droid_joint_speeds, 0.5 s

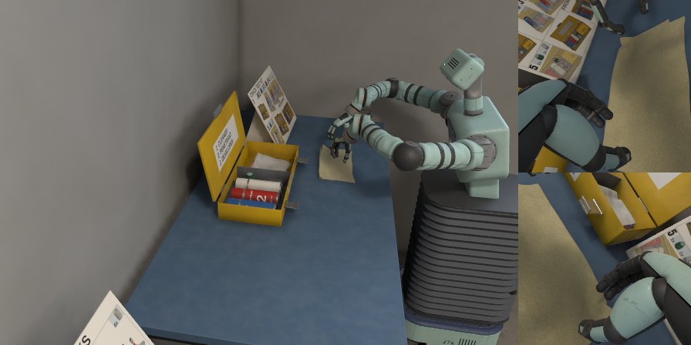R joints 86 61 -59 111 89 -84 73, 565 -113 76, -1 0 -100, 92 40 -1, 36, tips 12 15 104, 18 63 105, 4 64 105. L joints 101 64 -77 109 99 -61 44, 550 82 86, 0 1 -100, -70 71 0, 36, tips 13 -15 104, 18 -63 105, 3 -64 105. Torso joints 157. Base. Camera 569 1779 946, 15 -86 -49, -98 -19 2

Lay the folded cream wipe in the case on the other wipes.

[-0.02, -0.17, 0.13, -0.41, 0.31, 0.21, -1.03, 0.55, 0.000, 0.000, 0.000, 0.000, 0.000, 0.000, 0.000, 0.000, 0.000, -0.05, -0.13, 0.08, -0.09, 0.24, 0.01, -0.50, 0.56, 0.000, 0.000, 0.000, 0.000, 0.000, 0.000, 0.000, 0.000, 0.000, 0.000, 0.000, 0.000, 0.000]
